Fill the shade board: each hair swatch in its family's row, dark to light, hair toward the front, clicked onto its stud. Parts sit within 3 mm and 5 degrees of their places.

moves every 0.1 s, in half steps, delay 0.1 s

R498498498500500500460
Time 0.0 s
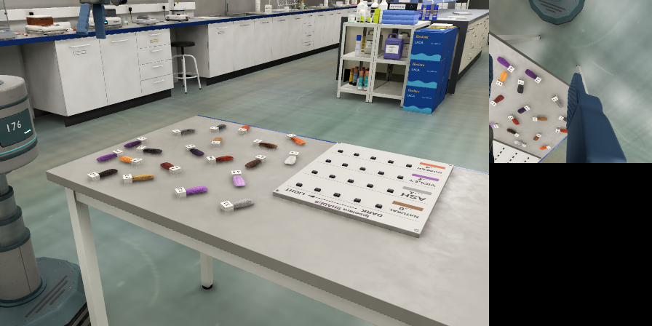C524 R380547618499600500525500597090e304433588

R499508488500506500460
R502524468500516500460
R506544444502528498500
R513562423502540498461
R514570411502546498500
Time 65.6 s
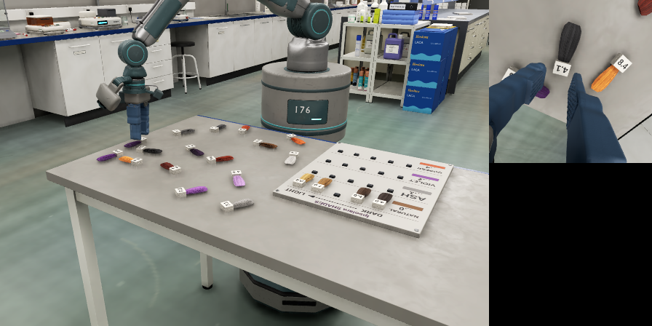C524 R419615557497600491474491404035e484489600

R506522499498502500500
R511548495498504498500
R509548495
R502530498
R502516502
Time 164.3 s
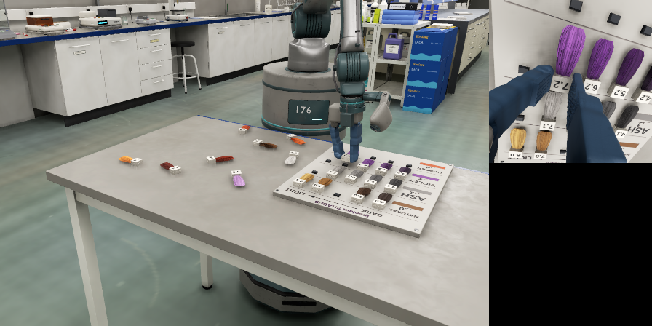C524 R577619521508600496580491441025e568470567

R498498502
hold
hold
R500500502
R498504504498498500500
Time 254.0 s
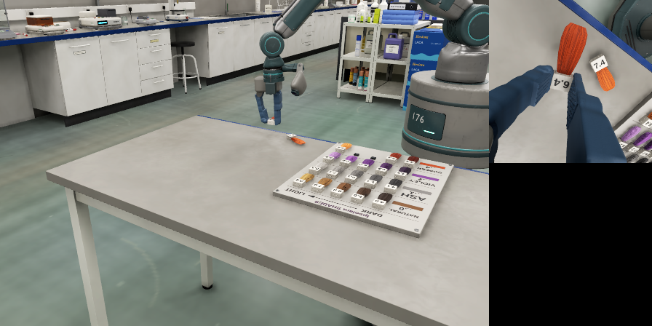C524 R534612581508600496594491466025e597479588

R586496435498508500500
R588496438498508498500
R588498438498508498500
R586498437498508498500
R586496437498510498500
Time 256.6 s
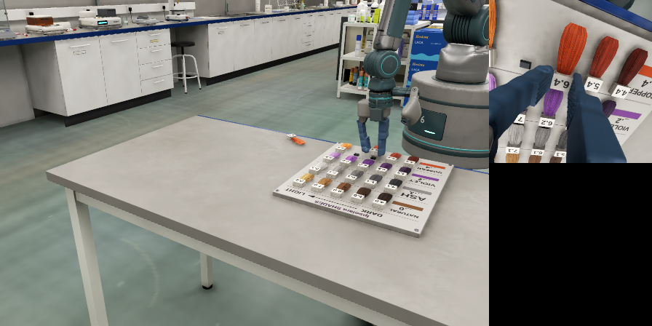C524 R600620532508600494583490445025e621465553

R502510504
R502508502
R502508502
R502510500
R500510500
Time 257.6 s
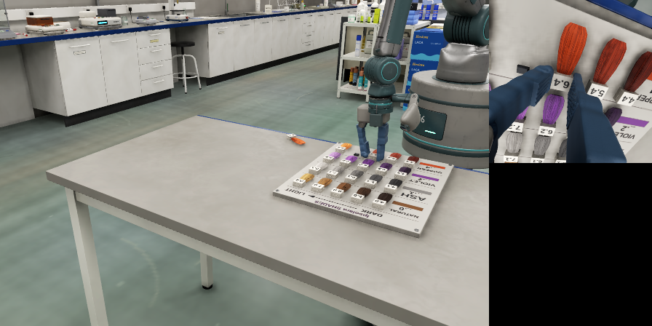C524 R600623533507600495583491445025e619468551

hold
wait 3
R500496502498500500500
R500494502
hold
hold
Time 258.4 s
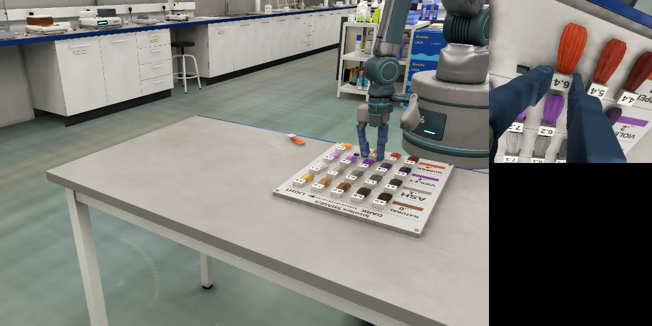C524 R600623533507600494583491445025e619467552

R502494500498500500510
R502496500
hold
R502496502500500500500
hold
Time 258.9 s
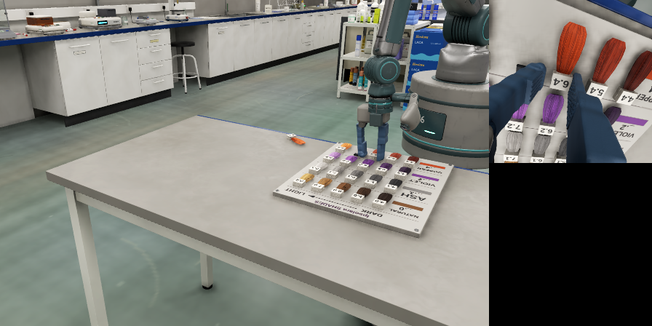C524 R601623532507600494583491445035e619467552

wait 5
R500500504
hold
hold
R500478504
R497456506500502500500
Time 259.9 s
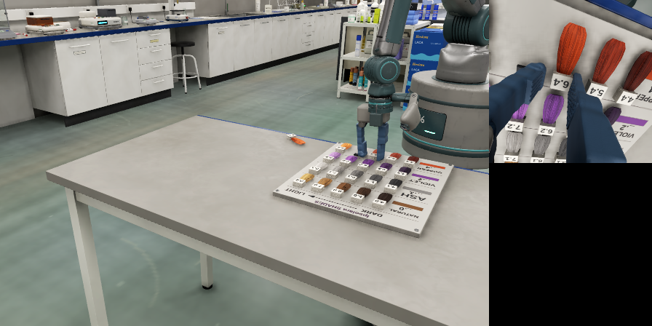C524 R601622533507600494583491445035e620466552

R486446515500512500500
R475450527500526500500
R461472540500540500500
R448492548500552500500
R444498552500558498500
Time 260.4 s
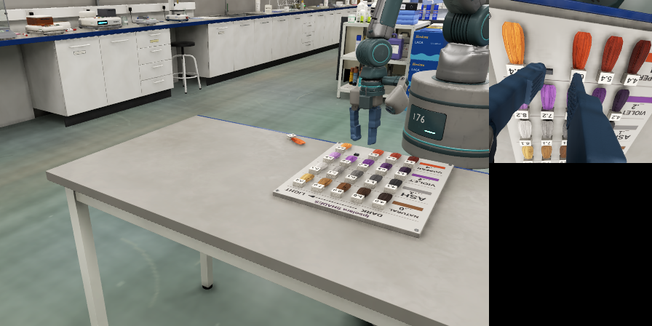C524 R592613540505600492563490423035e620460562

R444498552502558500500
R446498552502556500500
R444498552500556500500
R443498554500558500500
R444498552502558502500
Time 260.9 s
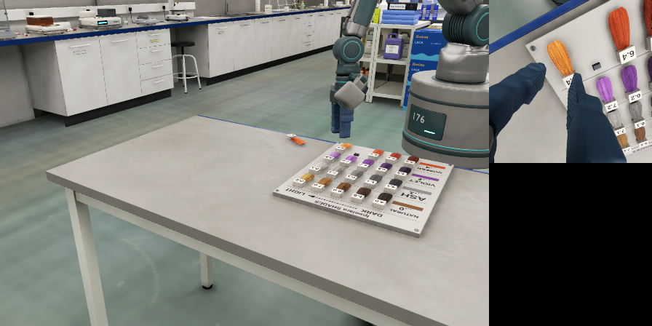C524 R576613554502599490513490401035e614462573

R446498552502556502500
R444498552502556500500
R444500552502556500500
R444498552502556500500
R446498552500558502500
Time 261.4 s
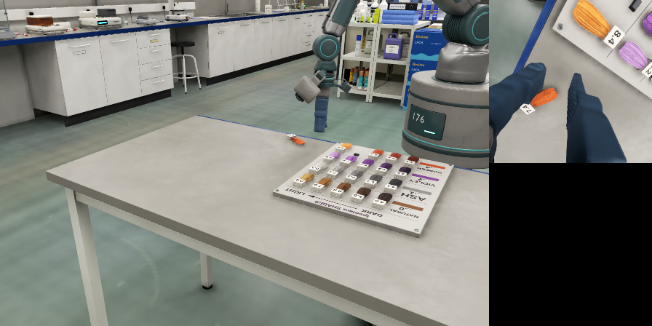C524 R560613569497600492460491409035e608465582

R446498550500558502500
R446498550502556500500
R446496550502556500500
R453498545502550502500
R462498536502540502500
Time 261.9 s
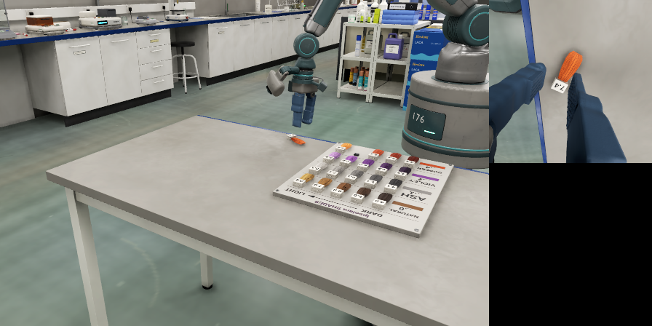C524 R545613582494600494419491442035e603470590

R473510525500530502500
R482520516500520502500
R493516509
R500504502502502500500
hold
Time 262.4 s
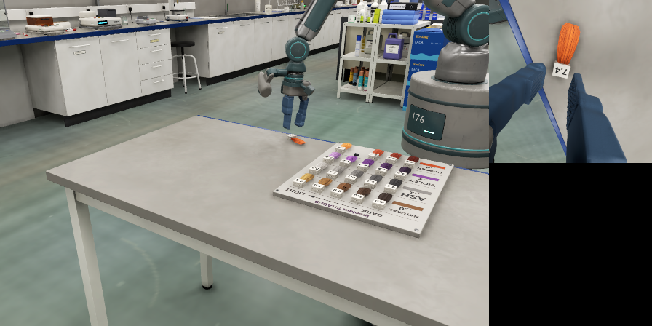C524 R540617586493600495411492456035e600474592

hold
hold
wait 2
R504496496
hold
hold
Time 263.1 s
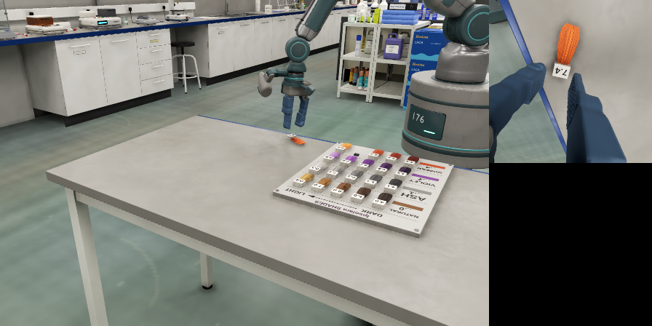C524 R540616586493600496411492456035e600474591

hold
R500520496500498500500
R501542492500494500500
R503544492
R502530496
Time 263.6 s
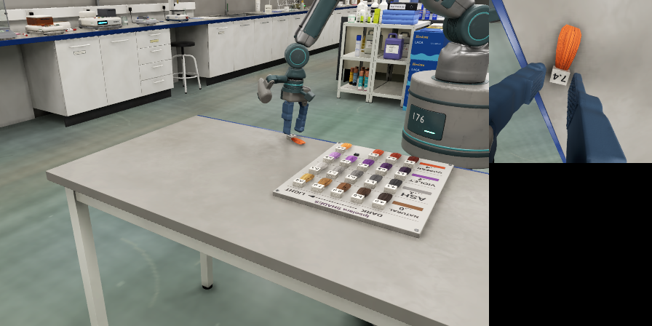C524 R540624585493600496412492453035e597479591

R504516498
R502508500
hold
hold
R502496498
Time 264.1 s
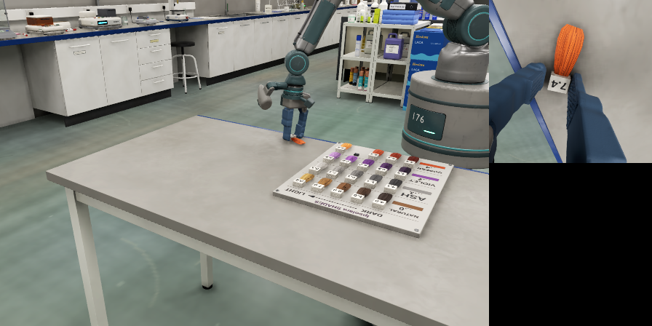C524 R540627585493600496412492453035e596481591

hold
R502498498500500502465
hold
R504496500500500500500
hold
hold
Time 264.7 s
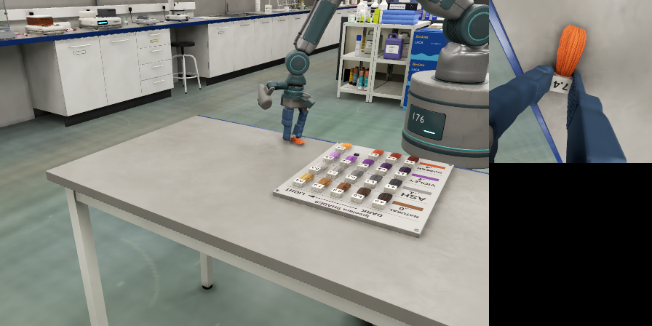C524 R540627585493600495412491453025e596481591

R502498498
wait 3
R502478500
R504458498500498500500
R515448490500486500500
R525450479500474500500
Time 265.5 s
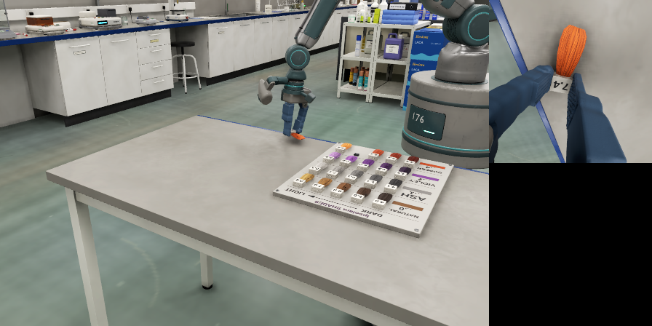C524 R541620584493600495414491450025e599476590

R536458466500460500500
R547470459500448500500
R551482456500444500500
R554490454500442498500
R552494454500442498500
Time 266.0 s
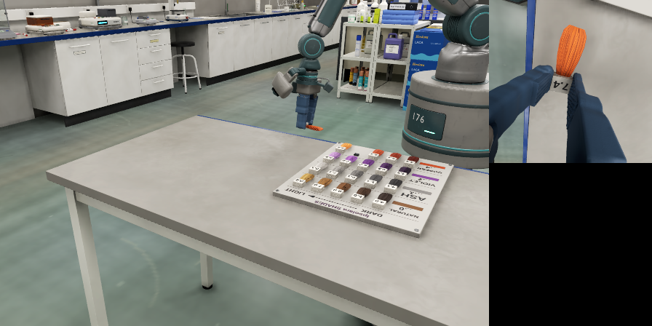C524 R553613573495600493447491416025e606467585

R552496454498442498500
R551496456498442500500
R551498456500444500500
R553498456500444500500
R552498454500442498500
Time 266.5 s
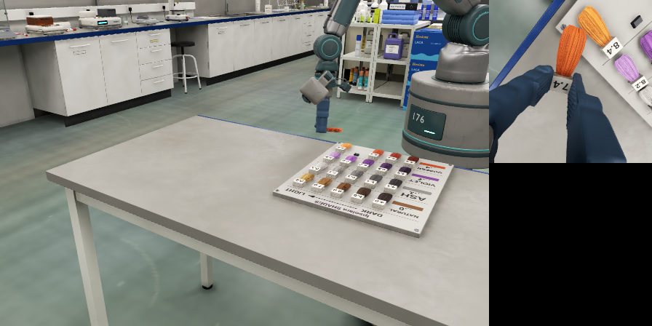C524 R567613561500600491499491400025e611464577

R551496456498442498500
R551498456498442500500
R551498458500444500500
R551498456500444500500
R551496456500442500500
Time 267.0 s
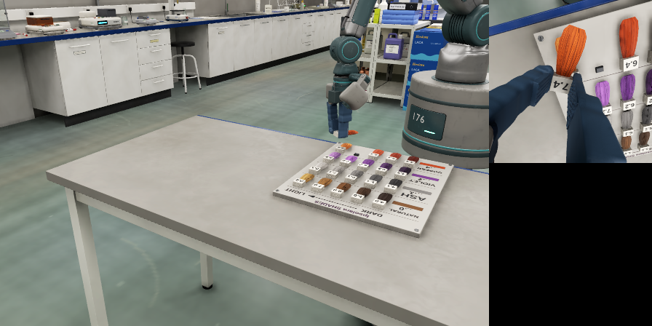C524 R580613549504600493552491415025e615462569

R551498458500444498500
R544508465500452498500
R533518472498462500500
R520526482498476500500
R513528491500488500500
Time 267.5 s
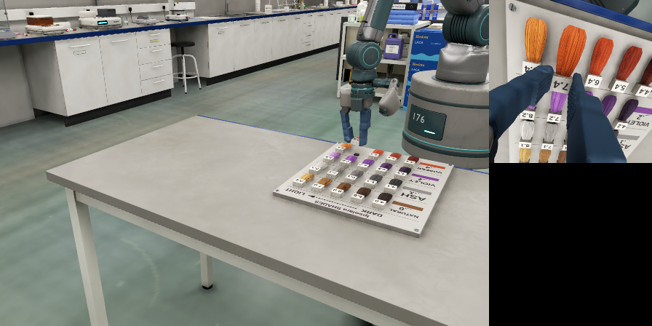C524 R590616540507600495581491442025e617464560

R506518499
R502504500
hold
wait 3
R500498502
hold
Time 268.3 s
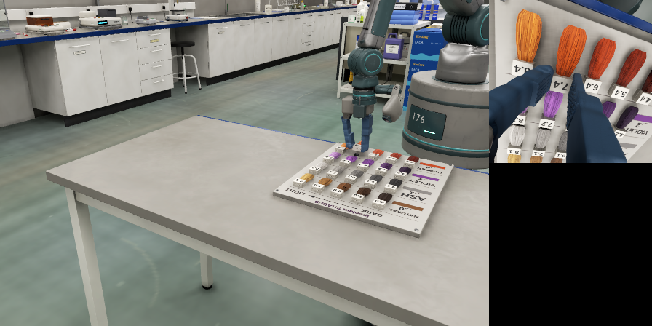C524 R591619540507600495582491444025e616465559

R502498502
hold
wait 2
R500502502
R500508502
R500510502498500500500
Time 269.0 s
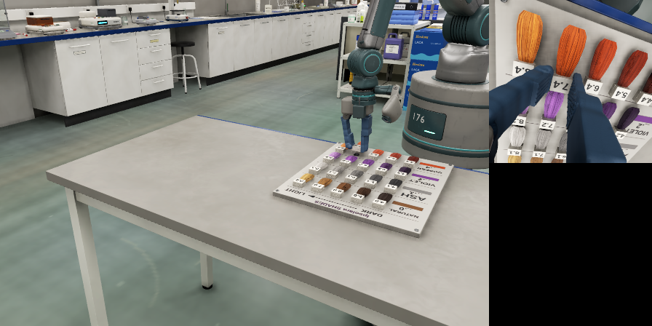C524 R591620540507600495582491444025e615466559

R500508502
R502508502
R502510502500500500500
R502510500
R502510502
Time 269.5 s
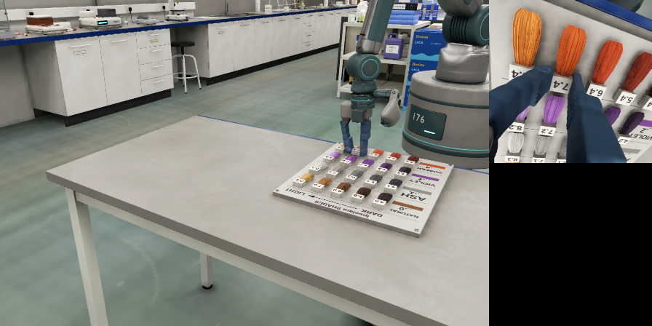C524 R590623540508600495582491444025e613469558

R502508502
R502514502
R502518502
R502498502
hold
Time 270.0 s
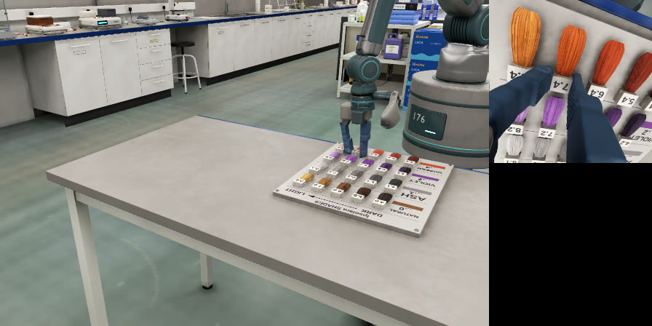C524 R590623540508600495582491444025e613469558

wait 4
R502496502
R502494502
hold
hold
R504494502500500500510
R504494500500500500506
hold
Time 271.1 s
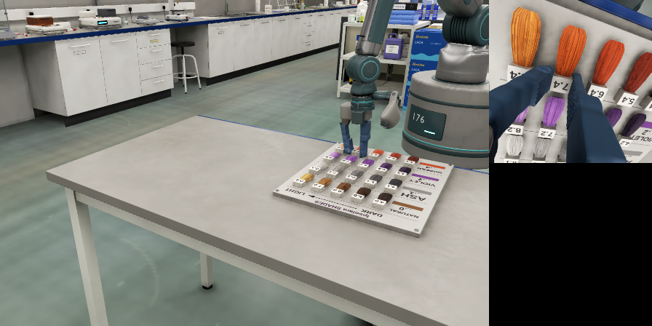C524 R591623540508600495582491443031e614469558

R500498502
hold
hold
hold
hold
R502476500
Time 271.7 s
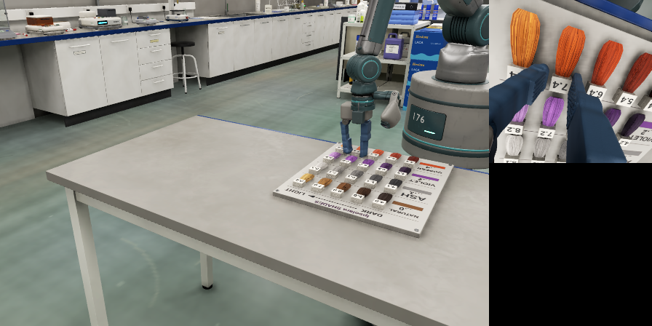C524 R591623540508600495582491444031e613469558

R502452500
R502428502
R502416502
R502412502
R502416502
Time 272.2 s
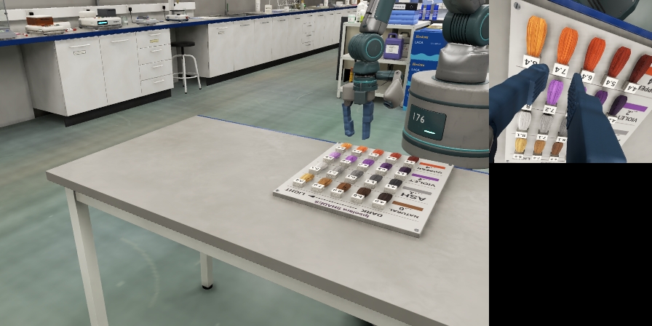C524 R591605540507600495582491444031e625456564

R502426502
R502436502
R500446502
R500454500
R502468500
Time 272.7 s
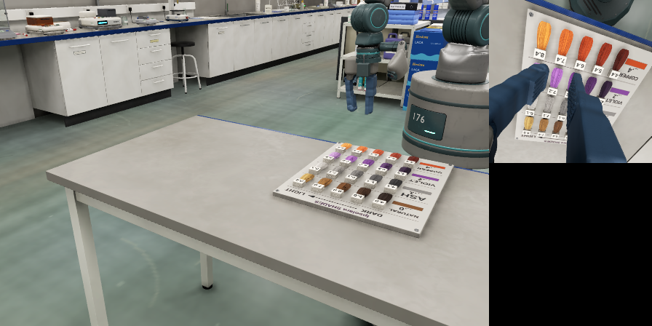C524 R591588540508600495582491444031e636447570

R502478502
hold
hold
R502498500
hold
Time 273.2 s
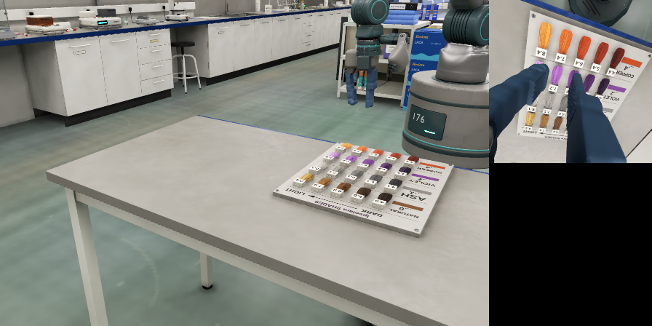C524 R591586540508600495582491444031e637446571

hold
hold
hold
hold
hold
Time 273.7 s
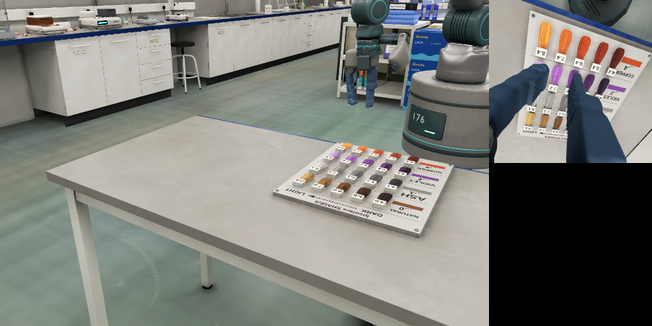C524 R591586540508600495582491444031e637446571

done
